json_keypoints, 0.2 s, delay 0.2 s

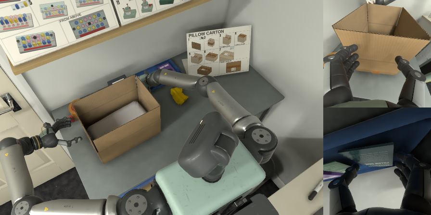R 854 -130 30, 67 3 -74, 10 99 13, 87, tips 0 -53 145, 23 53 147, 0 52 146, -23 51 147. L 585 345 226, 13 -92 -37, -99 -15 1, 89, tips 0 54 145, 23 -53 147, 0 -53 146, -23 -53 147. Camera -100 259 1258, 49 -27 -83, -48 -88 1
{"right": {"points": [773.3, -133.5, 119.1, 848.4, -183.4, 23.4, 859.6, -77.5, 37.3], "thumb": [0.0, -53.3, 144.9], "index": [23.0, 52.7, 146.7], "middle": [0.0, 51.8, 146.1], "ring": [-23.0, 51.0, 146.8]}, "left": {"points": [569.2, 455.6, 270.4, 531.2, 337.4, 226.1, 639.3, 353.5, 225.4], "thumb": [0.0, 54.1, 145.2], "index": [23.0, -52.7, 146.5], "middle": [0.0, -52.9, 146.4], "ring": [-23.0, -52.7, 146.7]}}

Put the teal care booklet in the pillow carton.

{"right": {"points": [773.4, -133.2, 132.3, 848.4, -183.6, 36.5, 859.8, -76.8, 50.6], "thumb": [0.0, -53.6, 144.9], "index": [23.0, 52.8, 146.7], "middle": [0.0, 52.3, 146.1], "ring": [-23.0, 51.1, 146.6]}, "left": {"points": [569.0, 455.8, 270.4, 530.7, 337.4, 226.1, 639.5, 353.7, 225.4], "thumb": [0.0, 54.0, 145.0], "index": [23.0, -53.5, 146.4], "middle": [0.0, -53.2, 146.3], "ring": [-23.0, -53.0, 146.7]}}
